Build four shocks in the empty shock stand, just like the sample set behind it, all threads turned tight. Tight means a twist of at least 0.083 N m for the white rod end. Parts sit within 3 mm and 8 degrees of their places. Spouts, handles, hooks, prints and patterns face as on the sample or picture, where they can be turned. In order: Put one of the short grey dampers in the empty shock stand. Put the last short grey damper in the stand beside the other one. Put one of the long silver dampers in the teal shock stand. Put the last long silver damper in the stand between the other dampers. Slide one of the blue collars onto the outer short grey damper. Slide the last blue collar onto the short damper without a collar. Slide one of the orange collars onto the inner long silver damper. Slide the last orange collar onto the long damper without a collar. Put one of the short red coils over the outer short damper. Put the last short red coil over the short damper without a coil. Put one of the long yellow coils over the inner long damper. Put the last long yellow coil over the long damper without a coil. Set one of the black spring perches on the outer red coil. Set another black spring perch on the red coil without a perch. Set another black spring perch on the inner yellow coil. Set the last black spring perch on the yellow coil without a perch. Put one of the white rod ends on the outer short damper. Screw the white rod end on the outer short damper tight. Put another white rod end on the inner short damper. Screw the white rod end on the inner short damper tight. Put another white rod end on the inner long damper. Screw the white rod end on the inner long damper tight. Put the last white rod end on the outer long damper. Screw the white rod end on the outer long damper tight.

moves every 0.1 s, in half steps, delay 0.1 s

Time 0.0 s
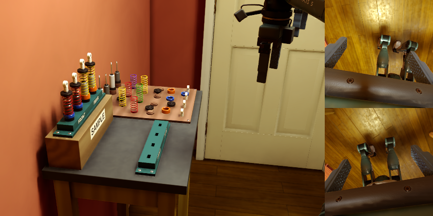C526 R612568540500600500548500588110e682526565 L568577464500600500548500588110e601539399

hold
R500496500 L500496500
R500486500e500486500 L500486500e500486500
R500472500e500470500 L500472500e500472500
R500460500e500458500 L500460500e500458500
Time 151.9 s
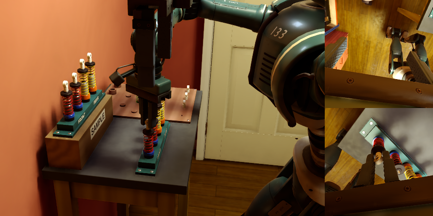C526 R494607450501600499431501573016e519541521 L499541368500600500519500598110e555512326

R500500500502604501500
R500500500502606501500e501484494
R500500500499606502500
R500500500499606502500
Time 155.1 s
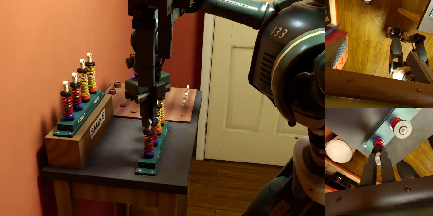C526 R494607450501600499575500567009e519536520 L499541368500600500519500598110e555512326

R499498502501596503500
R499498502499596502500
R497498501499590502500e504480493
R497500501502558501500
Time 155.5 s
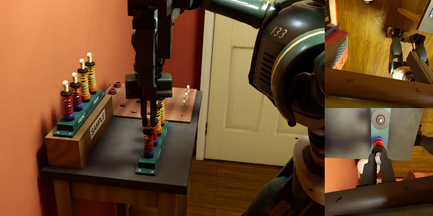C526 R494607450500600499600500503009e520533519 L499541368500600500519500598110e555512326

R498500499502524501500
hold
hold
R500500500499478502515
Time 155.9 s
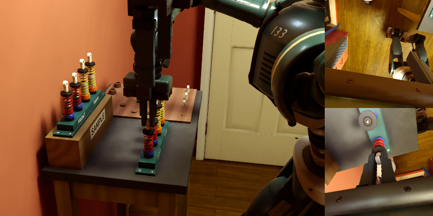C526 R494607450501600500597499477009e520531518 L499541368500600500519500598110e555512326

R500500500499452502500
R500500500500424500500
R500500500500406500500
R500502500500398500500
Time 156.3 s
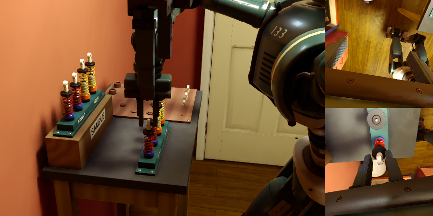C526 R493607450500600499600500508024e520533519 L499541368500600500519500598110e555512326

R500500500500394500500
R500500500501394498500e498512504
R500500500501394498500
R501500498499396497500
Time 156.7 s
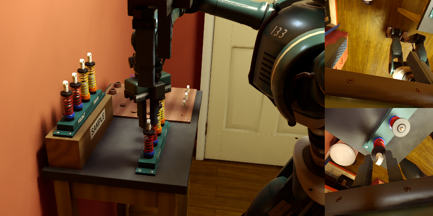C526 R493607450500600499568501574024e519537520 L499541368500600500519500598110e555512326

R502500501499396497500
R500500500498396499500
R500502500500394500500e499508502
R500502500500394500500
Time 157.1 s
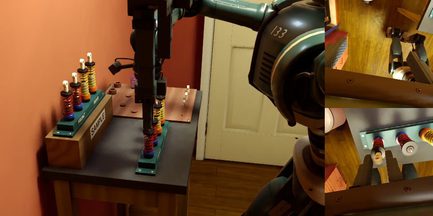C526 R493606450501600499499501600024e519540521 L499541368500600500519500598110e555512326

R500500500500392500500
R500500500499394497500
R500500500501406498476
R500500500500460500500
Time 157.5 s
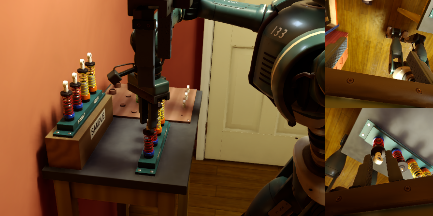C526 R494607450501600499430501572024e518542521 L499541368500600500519500598110e555512326

R500500500500520500500
R500500500500568500500e503484499
R500500500500594500500
R500500500501604503500
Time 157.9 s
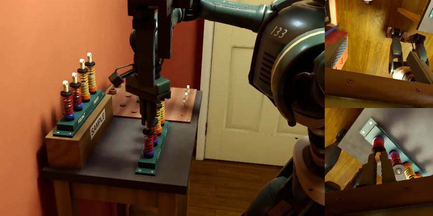C526 R494607450502600499432502573010e518542521 L499541368500600500519500598110e555512326

R500500500501606503500
R500500500502606501500
R497500501502604501500
R497500501501604503500
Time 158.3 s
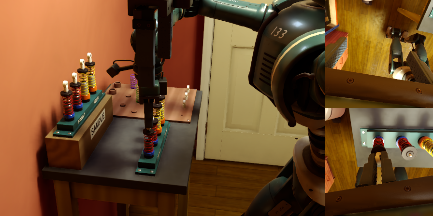C526 R494607450501600499500501600009e519539521 L499541368500600500519500598110e555512326

R497500501501606503500
R499498502501608503500e503480495
R499498502501606503500
R500500500501606503500
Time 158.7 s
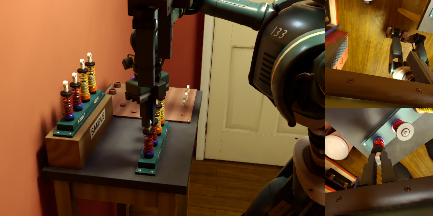C526 R494607450501600499569500573009e519537520 L499541368500600500519500598110e555512326

R500500500502604501500
R500500500502604501500e503480490
R497498501501598503500
R499498502501564503500
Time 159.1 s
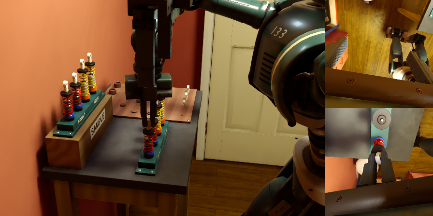C526 R494607450501600499600499506009e520533519 L499541368500600500519500598110e555512326

hold
R498500499500504500500
hold
R500500500
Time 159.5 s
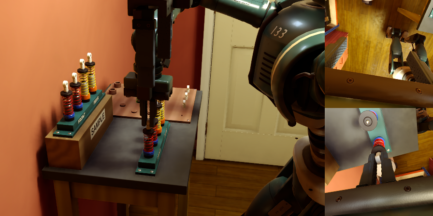C526 R494607450500600499597500478009e520532519 L499541368500600500519500598110e555512326

R500500500501496503514
R499500502499478502500
R499500502500454500500
R500500500500428500500
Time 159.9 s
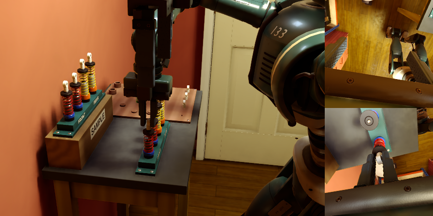C526 R493607450500600499599500483018e520532519 L499541368500600500519500598110e555512326

R501500498500406500500
R500500500500398500500
R500500500501396498500e498510504
R500502500501394498500
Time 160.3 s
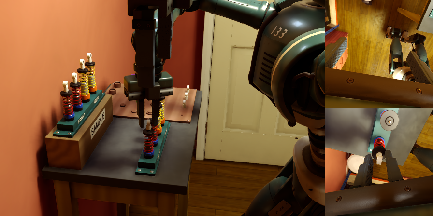C526 R493606450500600499590501543023e519535520 L499541368500600500519500598110e555512326

R501502498500392500500
R500500500498394499500
R502500501499394497500
R500500500500396500500
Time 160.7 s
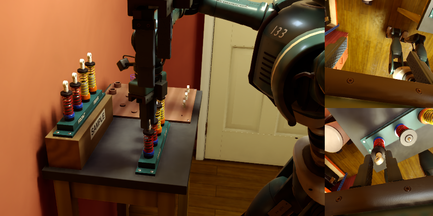C526 R494607450500600499535501594023e519538521 L499541368500600500519500598110e555512326

R500500500500396500500e498508499
R500500500500394500500
R500500500500394500500
R500500500498394499500
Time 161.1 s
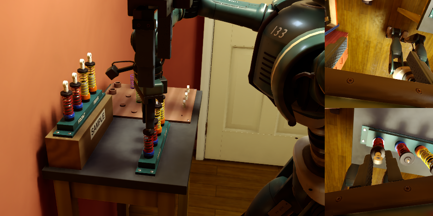C526 R494607450501600499462501593023e519541521 L499541368500600500519500598110e555512326

R500500500499404497477
R500500500501458498500
R500500500502520501500
R500500500502570501500e503484499
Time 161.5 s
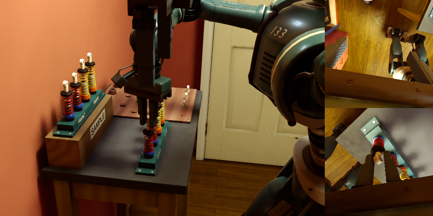C526 R494607450502600499417502556015e518543521 L499541368500600500519500598110e555512326

R500500500500594500500
R500500500500604500500
R500500500501606503500
R498500499501606503500
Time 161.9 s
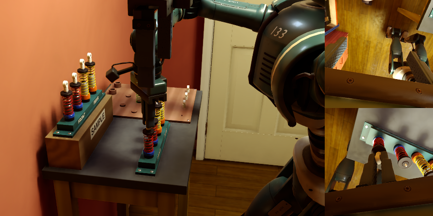C526 R494607450501600499463502593009e519541521 L499541368500600500519500598110e555512326

R497500501502604501500
R497500501502606501500e504480497
R499500502501606503500
R499500502501606503500
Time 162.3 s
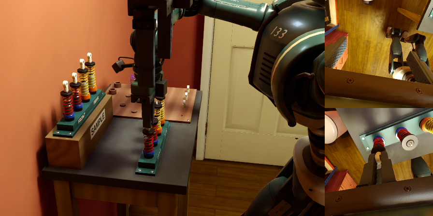C526 R494607450501600499537501593009e519538521 L499541368500600500519500598110e555512326

R499500502502604501500
R500500500502606501500
R500500500502606501500
R499500502501606503500
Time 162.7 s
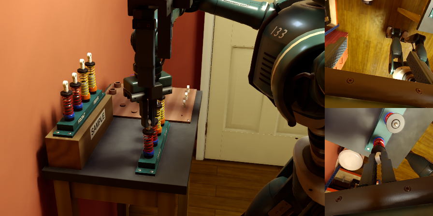C526 R494607450500600499591500542009e519535520 L499541368500600500519500598110e555512326

R499498502501600503500e503480490
R499498502502564501500
hold
R498500499
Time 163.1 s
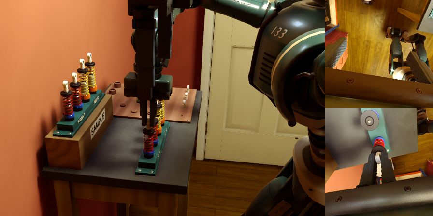C526 R494607450500600500598500479009e520532519 L499541368500600500519500598110e555512326

hold
R500500500500496500514
R500500500499478502500
R500500500500454500500
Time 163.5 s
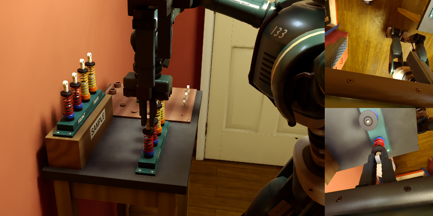C526 R493607450501600500598499478015e520532519 L499541368500600500519500598110e555512326

R500500500500428500500
R500502500500406500500
R500502500500398500500e498510504
R500500500501396498500
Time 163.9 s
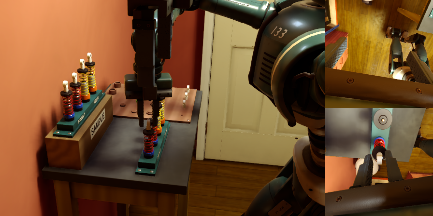C526 R493607450500600499597500526023e519535520 L499541368500600500519500598110e555512326

R500500500501394498500
R500500500500392500500
R500500500498394499500
R502500501499396497500
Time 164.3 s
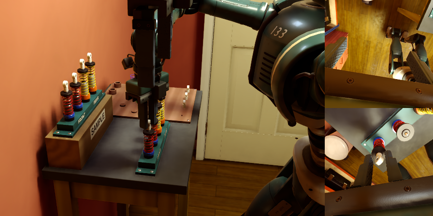C526 R493607450500600499552501585023e519537520 L499541368500600500519500598110e555512326

R500500500501394498500
R500500500500394500500e498508499
R501500498500394500500
R500500500498394499500
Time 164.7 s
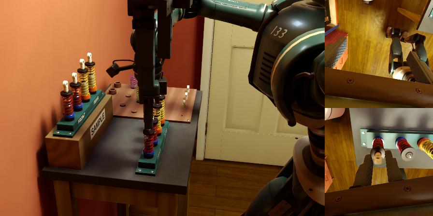C526 R494607450501600499480501598023e518540521 L499541368500600500519500598110e555512326

R500500500498394499500
R500500500500406500477
R500500500500460500500
R500500500500520500500e501492498
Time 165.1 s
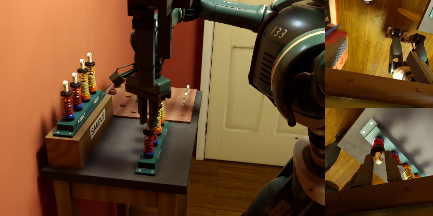C526 R493607450501600499419501559017e518543522 L499541368500600500519500598110e555512326

R500500500500568500500
R500500500502592501500
R500500500502604501500
R499500502502606501500
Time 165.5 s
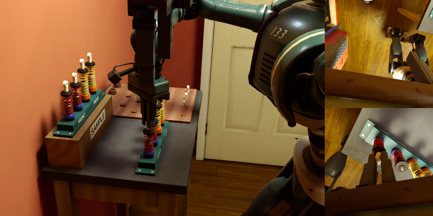C526 R494607450501600499446501584009e518541521 L499541368500600500519500598110e555512326

R499500502499608502500e502482496
R497500501501606503500
R499500502502606501500
R500500500502606501500
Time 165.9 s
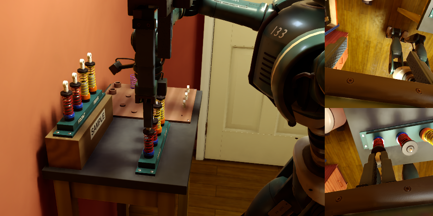C526 R494607450501600499518501598009e519538521 L499541368500600500519500598110e555512326

R500500500501606503500
R500500500501606503500
R499500502501606503500
R497500501502606501500e504480493
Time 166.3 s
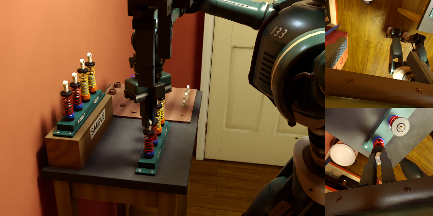C526 R494607450500600499581500558009e519536520 L499541368500600500519500598110e555512326

R497500501502606501500
R499500502501598503500
R499500502499564502500
hold
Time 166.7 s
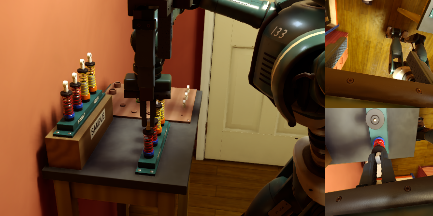C526 R494607450500600500599500489009e520533519 L499541368500600500519500598110e555512326

R498500499
hold
R498500499502496501514
R498500499501478503500
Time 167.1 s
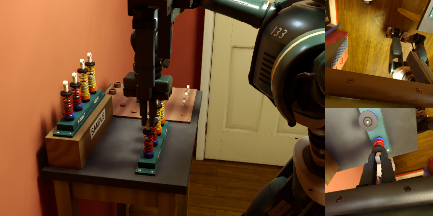C526 R494607450501600499597499478009e520533519 L499541368500600500519500598110e555512326

R500500500499454502500
R502500501500428500500
R502500501500406500500e498510504
R500500500500396500500
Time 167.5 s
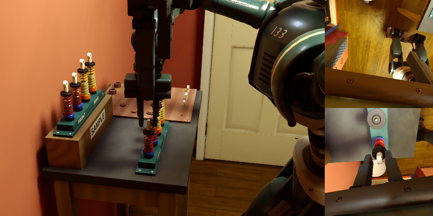C526 R494607450500600500600500508023e520534519 L499541368500600500519500598110e555512326

R500500500498394499500
R500500500500396500500
R500500500500394500500
R501500498500394500500
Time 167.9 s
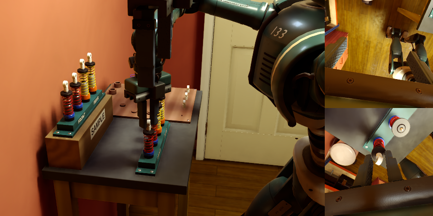C526 R493607450500600499568501573023e519537521 L499541368500600500519500598110e555512326

R500502500500394500500e497512501
R500500500500394500500
R500500500501394498500
R500500500501394498500
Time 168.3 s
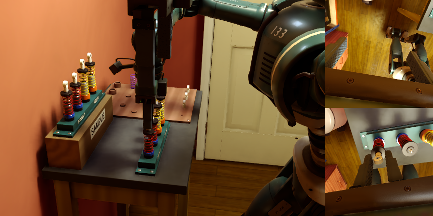C526 R494607450500600498499502600023e519540521 L499541368500600500519500598110e555512326

R500500500498394499500
R500500500498396499500e499508502
R500500500500404500477
R500500500500458500500
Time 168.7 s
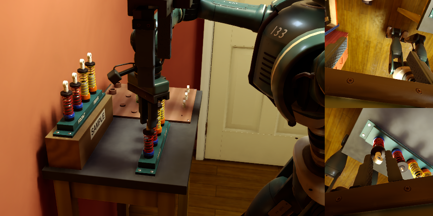C526 R494607450501600498430502572023e518543522 L499541368500600500519500598110e555512326

R500500500500520500500
R500500500500570500500
R500500500502594501500
R500502500500604500500e502484496
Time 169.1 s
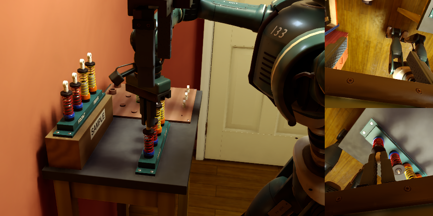C526 R493606450501600498432502573007e518542522 L499541368500600500519500598110e555512326

R500502500500604500500
R500502500500606500500
R500502500500606500500
R500502500502606501500
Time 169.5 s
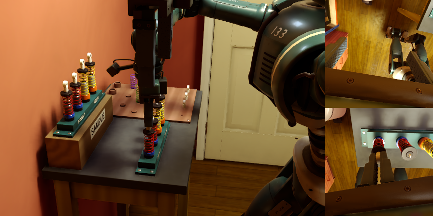C526 R494606450500600498500502600007e519539521 L499541368500600500519500598110e555512326

R498502499502606501500
R497502501502606501500e503482495
R499502502499606502500
R499502502501606503500
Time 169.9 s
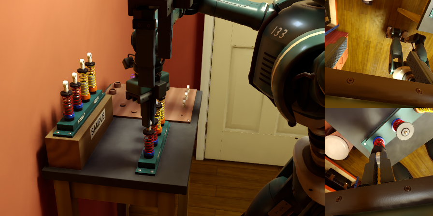C526 R494606450501600499568500573007e519537520 L499541368500600500519500598110e555512326

R497500501502606501500
R497500501502606501500
R499500502502598501500
R499500502501564503500e503484495
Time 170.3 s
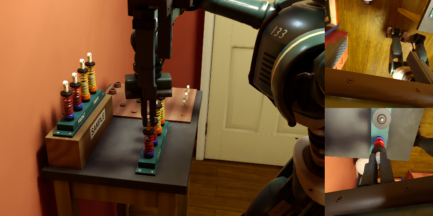C526 R494607450501600499600499505007e520534519 L499541368500600500519500598110e555512326

hold
R499500502502504501500
hold
R499500502502496501517
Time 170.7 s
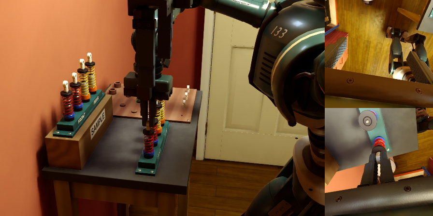C526 R494607450500600499597500477007e520532519 L499541368500600500519500598110e555512326

R499500502502478501500
R500500500500454500500
R501500498500426500500
R500502500500406500500
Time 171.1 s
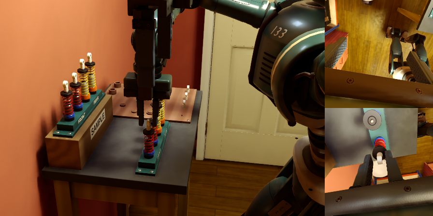C526 R493606450500600499600500493024e520533519 L499541368500600500519500598110e555512326

R500502500500396500500
R500500500500396500500e498510504
R500500500500394500500
R501500498500394500500
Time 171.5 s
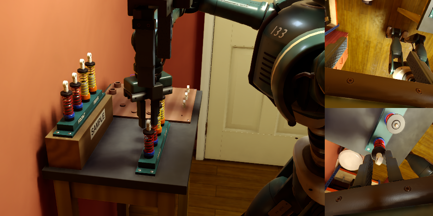C526 R493607450500600499580501559024e519536520 L499541368500600500519500598110e555512326

R501500498500394500500
R500500500500396500500
R500500500500394500500
R500502500500394500500e499508502
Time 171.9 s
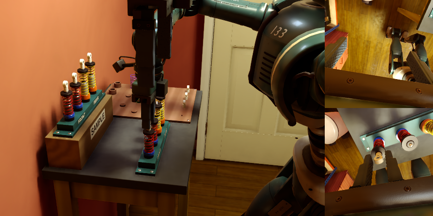C526 R494607450499600499517502598024e519539521 L499541368500600500519500598110e555512326

R500500500500392500500
R500500500500394500500
R500500500500394500500
R500500500500406500476
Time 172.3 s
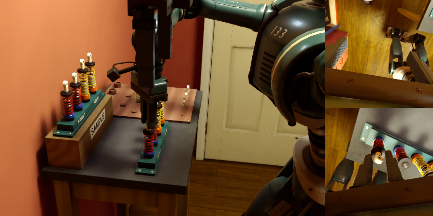C526 R494607450500600498445502583024e519541522 L499541368500600500519500598110e555512326

R500500500500458500500
R500500500500520500500
R499500502502568501500
R499502502502594501500e502484496
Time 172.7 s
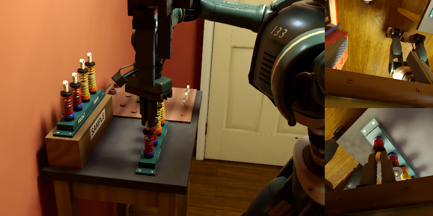C526 R494606450500600498421501562007e518543522 L499541368500600500519500598110e555512326

R499502502500604500500
R500502500500608500500
R497502501500608500500
R497502501500606500500
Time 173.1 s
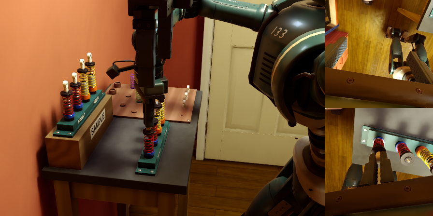C526 R494607450500600498480502598007e519540522 L499541368500600500519500598110e555512326

R499500502500604500500e503480495
R500500500502606501500
R500500500502606501500
R497500501502606501500
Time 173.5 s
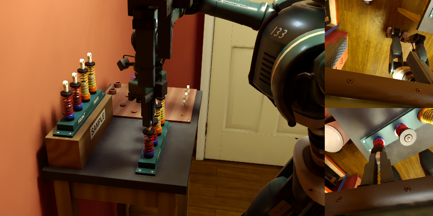C526 R494607450500600498553501585007e519537521 L499541368500600500519500598110e555512326

R499500502502606501500
R499500502502606501500
R499500502502606501500
R499500502502600501500
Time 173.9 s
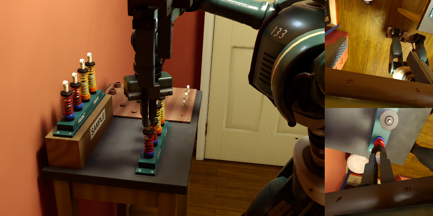C526 R494607450500600499597500525007e519535520 L499541368500600500519500598110e555512326

R499500502502564501500
R499500502502526501500
hold
hold
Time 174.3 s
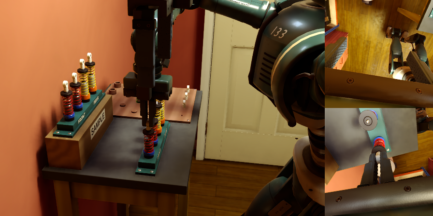C526 R494607450501600499598499478007e520533519 L499541368500600500519500598110e555512326

R499500502502504501500
R499500502502506501500
hold
hold
